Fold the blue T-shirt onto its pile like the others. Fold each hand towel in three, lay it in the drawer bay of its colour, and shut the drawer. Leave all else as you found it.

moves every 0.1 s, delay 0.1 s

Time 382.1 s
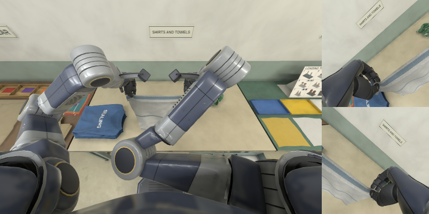C555 R527587330500600500494500600000t517540623i521557626m504554625r487550622l472552609e481578266 L467587331500600500495500400000t512459622i521445625m504444625r488449622l472447609e399576301 E500554

hold
hold
hold
hold
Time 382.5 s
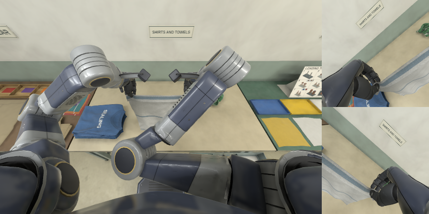C555 R527587330500600500494500600000t517540623i521557626m504554625r487550622l472552609e481578266 L467587331500600500495500400000t512459622i521445625m504444625r488449622l472447609e399576301 E500554

hold
R502501490 L502501491e496494498
R502504481 L503504482e491487496
R503508473e494499477 L504508472e489483495
R503512467e493499469 L504512465e489481494
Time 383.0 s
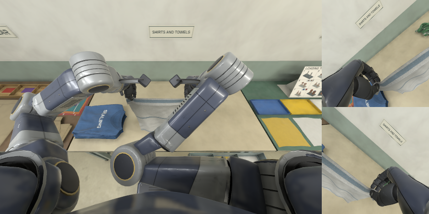C555 R527589325500600500494500600000t517540623i521557626m504554625r487550622l472552609e481579263 L468589325500600500495500400000t512459622i521445625m504444625r488449622l472447609e397574300 E500554

R502516465e498509469 L503516465e489480493
R502520468e503519469 L502520469e489480492
R501524473e507525466 L502525473e492486493
R501528478e512527465 L501528478e496499495
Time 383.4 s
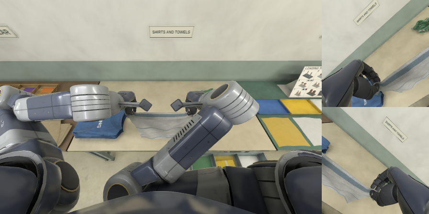C555 R528597312500600501494499600000t517540623i521557626m504554625r487550622l472552609e480583249 L468597312500600501495501400000t512459622i521445625m504444625r488449622l472447609e392564298 E500554

R502530493e515530477 L501529493e496511494
R501530510e516528492 L502529509e494515491
R501528521e512520503 L502528521e493513490
R501526526e507512510 L502526527e494511491
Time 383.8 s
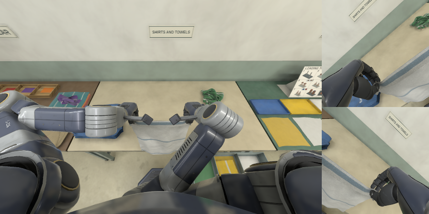C555 R528610312500600500494500600000t517540623i521557626m504554625r487550622l472552609e485596239 L468610312500600500495500400000t512459622i521445625m504444625r488449622l472447609e390567296 E500554

R501524528e505509513 L501524529e496510493
R501524528e506508514 L500524528m500504498e498510494
R502524527e506508514 L501525526e499510496
R502525526e507508513 L501525525e501510498
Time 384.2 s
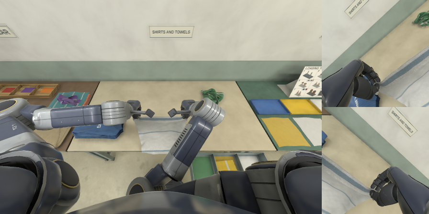C555 R528621324500600500494500600000t517540623i521557626m504554625r487550622l472552609e488600243 L468622324499600500495500400000t512459622i521445625m504444625r488449622l472447609e388572292 E500554

R501527525e507509512 L501526525e503511499
R501528524e507508511 L501527525e504511500
R500528525 L501527525e505511502
R500527525 L501526525e507511503
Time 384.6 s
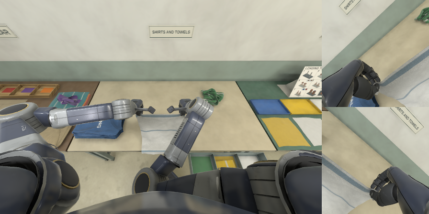C555 R528634336500600500494500600000t517540623i521557626m504554625r487550622l472552609e491604249 L468635336499600500495500400000t512459622i521445625m504444625r488449622l472447609e390577292 E500554

R500528524 L502526525e508511504
R501528524 L502526525e510511505
R501527524 L501526525e510511506
R501525523 L501525524e510511506
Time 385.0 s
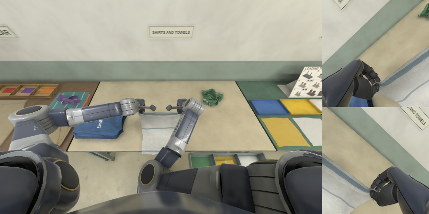C555 R528647347500600500494500600000t517540623i521557626m504554625r487550622l472552609e494607254 L469647347499600500495500400000t512459622i521445625m504444625r488449622l472447609e393582294 E500554

R500520518 L500520519e508509504
R500514513 L500513512e506505503
R500506506 L500506505
R501501500 L501501500
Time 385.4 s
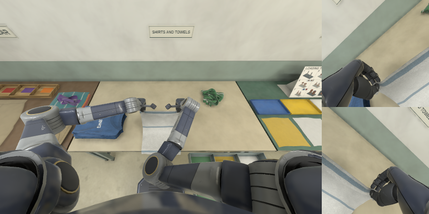C555 R528655354500600500494500600000t517540623i521557626m504554625r487550622l472552609e497609260 L468655355499600500495500400000t512459622i521445625m504444625r488449622l472447609e397585295 E500554

R501499498
hold
hold
hold
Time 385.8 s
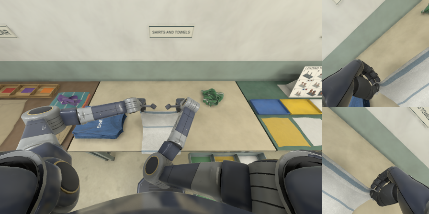C555 R528655355500600500494500600000t517540623i521557626m504554625r487550622l472552609e497609260 L468655355500600500495500400000t512459622i521445625m504444625r488449622l472447609e397585296 E500554

hold
R500499499
R500499499
hold
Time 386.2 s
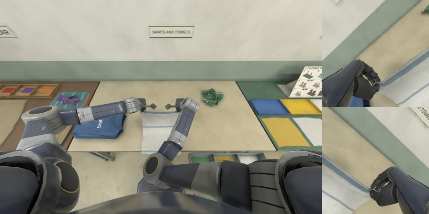C555 R527655355500600500494500600000t517540623i521557626m504554625r487550622l472552609e497609260 L468655355500600500495500400000t512459622i521445625m504444625r488449622l472447609e397585296 E500554

hold
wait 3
Re512513498
Re524525494
Re529526494
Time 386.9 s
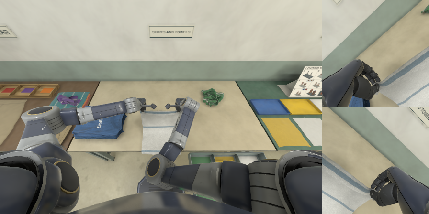C555 R527655355500600500494500600000t517540623i521557626m504554625r487550622l472552609e499611259 L468655355500600500495500400000t512459622i521445625m504444625r488449622l472447609e397585296 E500554

Re531524495
Re531521497
R501500499e530518498
Re530515500
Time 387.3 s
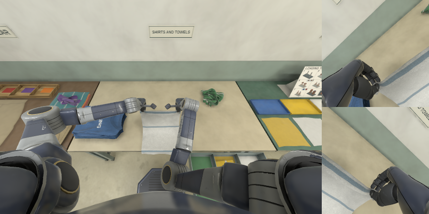C555 R527655355500600500494500600000t517540623i521557626m504554625r487550622l472552609e512622256 L468655355500600500495500400000t512459622i521445625m504444625r488449622l472447609e397585296 E500554

Re528513500
Re526511501
Re524509502
Re521506502
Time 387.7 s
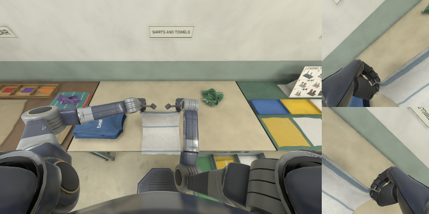C555 R527655355500600500494500600000t517540623i521557626m504554625r487550622l472552609e525628256 L468655355500600500495500400000t512459622i521445625m504444625r488449622l472447609e397585296 E500554

Re518504502
hold
hold
hold
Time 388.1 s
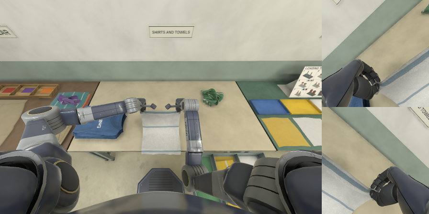C555 R527656355500600500494500600000t517540623i521557626m504554625r487550622l472552609e532631256 L468656355500600500495500400000t512459622i521445625m504444625r488449622l472447609e397585296 E500554

R500499499
hold
R501501500 L501501500
R501506503 L501505503
R501512508 L501512507
R500519512500499500500 L500520510
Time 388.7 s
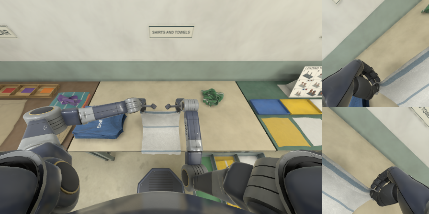C555 R527658356500600500494500600000t517540623i521557626m504554625r487550622l472552609e532631256 L468657356500600500495500400000t512459622i521445625m504444625r488449622l472447609e397586296 E500554

R500524514 L500525512
R501527512 L500527512e511510504
R501528510 L499528509e511510503
R501528507 L500528507e511512501
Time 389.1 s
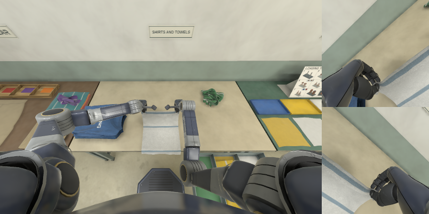C555 R527669362500600500493500600000t517540623i521557626m504554625r487550622l472552609e531630259 L468669362500600500495500400000t512459622i521445625m504444625r488449622l472447609e402590297 E500554

R502529504 L501528505e512514500
R502529499 L501528500e511515498
R501527493 L500527494e508515495
R502524484 L501524485
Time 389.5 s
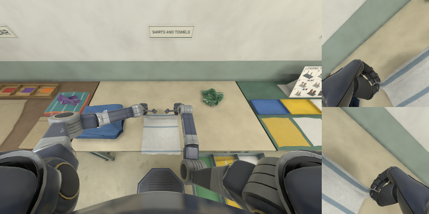C555 R528682363500600500493500600000t517540623i521557626m504554625r487550622l472552609e531630260 L468682363500600500495500400000t512459622i521445625m504444625r488449622l472447609e406596297 E500554

R502521478500500500500 L501522477500500500500
R501519476498500500500 L501520475498500500500
R500519476496500500500 L500520476496500500500
R500521478495500500500 L500521478495500500500e503507496
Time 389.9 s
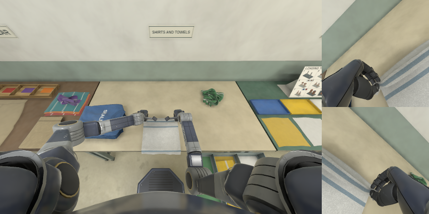C555 R528691355500600498493502600000t517540623i521557626m504554625r487550622l472552609e536632253 L468692354500600498495498400000t512459622i521445625m504444625r488449622l472447609e407603292 E500554

R500521482495500500500 L500521481495500500500e504505498
R501518487495500500500 L500518486495500500500
R500513491496500500500 L500512491
R500506495 L500505495499500501500
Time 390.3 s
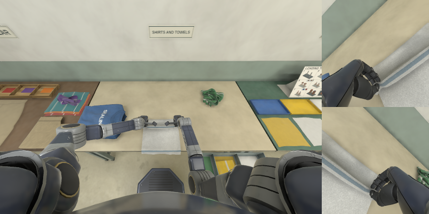C555 R528700347500600490493510599000t517540623i521557626m504554625r487550622l472552609e539633250 L468701347500600491495491401000t512459622i521445625m504444624r488449622l472447609e408606290 E500554

Li499509497
hold
hold
Lt505486495
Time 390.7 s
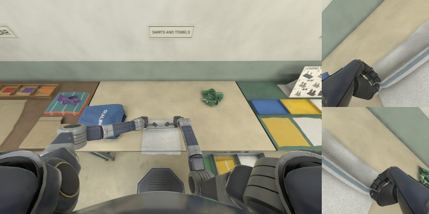C555 R528701347500599490493510599000t517540623i521557626m504554625r487550622l472552609e539633250 L468702346499599490495490401000t512459622i521446625m504444624r488449622l472447609e409607290 E500554

hold
Rl500499500 Li499509496
Lr500501500
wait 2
R500504500499500500500 L499504500499500500500
R500509500 L499509501498500500500
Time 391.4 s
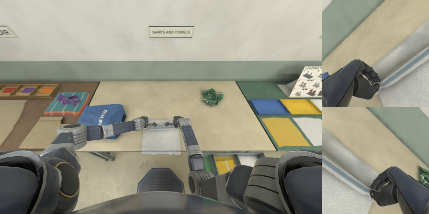C555 R528701347500599490493510599000t516540623i521557626m504554625r487550622l472551609e539633250 L468701346499599490495490401000t512459622i522445625m504444625r488450622l472447609e409607290 E500554

R501512500498501499500 L501512501497500499500
R501511501 L501511501
R500506501 L501506500499500500500
R501502499
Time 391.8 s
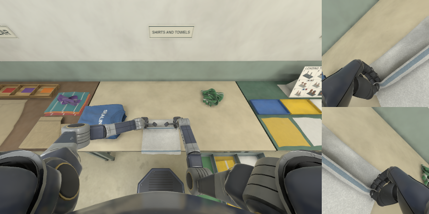C555 R528706347501599487494513599000t516540623i521557626m504553625r487550622l472551609e537632253 L468706347500599487495487401000t512459623i522445625m504444625r488450622l472447609e412608291 E500554

hold
hold
hold
hold
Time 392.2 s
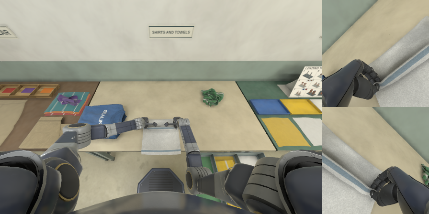C555 R528706348501599487494513599000t516540623i521557626m504553625r487550622l472551609e537632254 L468707347500599486495486401000t512459623i522445625m504444625r488450622l472447609e412608291 E500554

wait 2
Rt500512496i499491497m500498499r500502500l500502501 Lt504489496i499507497m500503499r500498500l500499500
Rt499499499i500501499m500506500r500511501l499509501 Lt503502499i499497499m500495500r499491501l499492501
Rt499485501i500512500m500512500r500517501l500516501 Lt503516502i499486501m500486501r499480501l499482501
Rt499480501i500515500m500517500r501517500l500519500 Lt503520502i500483501m500486500r500484500l500481500
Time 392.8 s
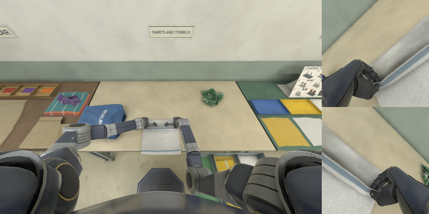C555 R528706348501599487494513599001t516540623i521558626m504555625r487553622l472554610e537632254 L468707347500599486495486401001t512459622i521444625m504442625r488447622l472445609e412608291 E500554

Rt499483501i500513500m500514500r501510499l501511499 Lt501519502i500486501m500489501r501492499l501488499
Rt500492501r500508499l501507499 Lt500509500i500494500m500495500r500493499l501494499
Ri500501500l501505499 Lt500502500r500495500
L500499499
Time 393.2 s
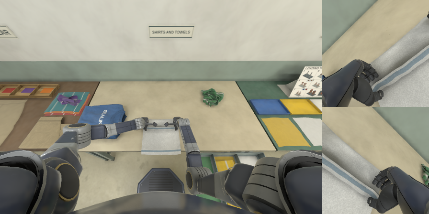C555 R528706347501599487494513599037t515521624i521573625m504573625r488571622l472572609e537632253 L468707347500599486495486401037t515480624i521427626m504428625r488430622l472426609e412608291 E500554

Ll500499500
hold
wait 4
R500499498
hold
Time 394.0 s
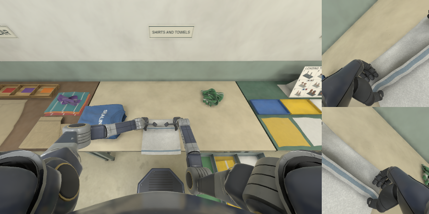C555 R528706347501599487494513599038t515520625i521573625m504573625r488574622l473576609e537632253 L468707347500599486495486401037t515479624i521427626m504427625r487427622l472424609e412608291 E500554

hold
hold
R501493499499500500500 L501493499
R501486500 L502485500
R501478502 L501478501501499501500e493489506
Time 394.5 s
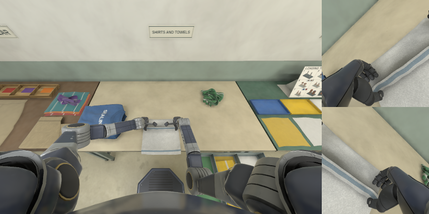C555 R528704347501599486494514599038t515520625i521573625m504573625r488574622l473576609e537632253 L468705347500599486495486401037t515479624i521427626m504427625r487427622l472424609e412608291 E500554

R501473504 L500473504
R500474511501500500500 L500474511501500500500
R500478519503500500500 L500479519502500500500
R500486526503500500500 L501487525503500500500
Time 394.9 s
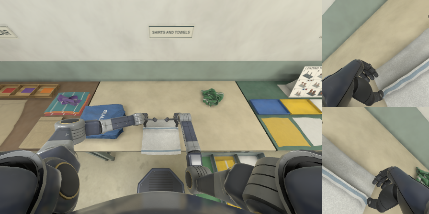C555 R528694352501599488494512599038t515520625i521573625m504573625r488574622l473576609e536632254 L468694352499599488496488401037t515479624i521427626m504427625r487427622l472424609e408602294 E500554

R500494528503500501500 L501494527504500500500
R500498524503500501500 L501498522503500500500e510496510
R500499516503500500500 L500499515502500500500e508496509
R500499507 L500499507
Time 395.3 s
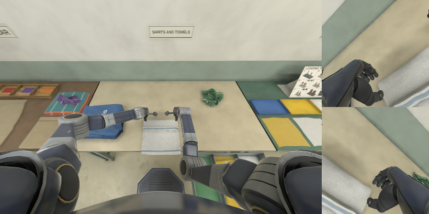C555 R528691363500600492494508599038t515520625i521573625m504573625r488574622l473576609e531629263 L468692362499600492495492400037t515479624i521427626m504427625r487427622l472424609e411600297 E500554

L500499501
hold
hold
hold
